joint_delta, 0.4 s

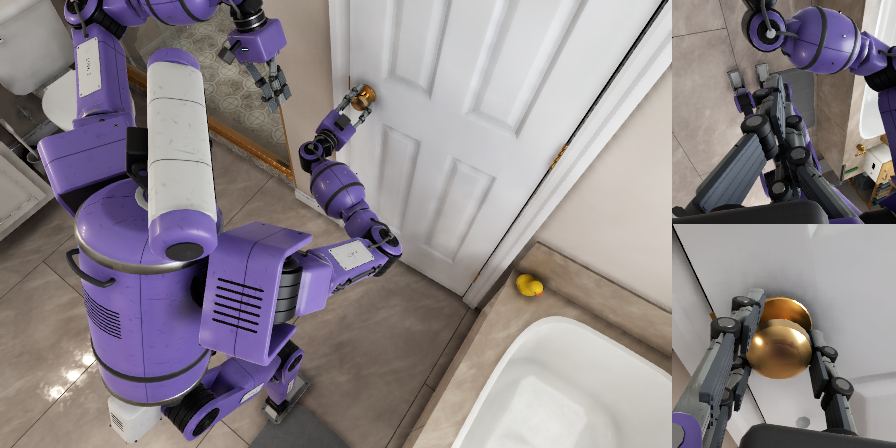R joints 69 25 -58 88 -44 -67 116, 748 62 947, 100 2 1, 3 -90 -44, 45. L joints 113 81 -58 117 -57 88 -107, 464 102 1166, -8 -32 -94, 11 -94 31, 0. Torso joints 431. Camera -32 -448 1868, 38 31 -87, 59 -81 -3

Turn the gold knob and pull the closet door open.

R436610451696492501431491 L498502501504504496501501
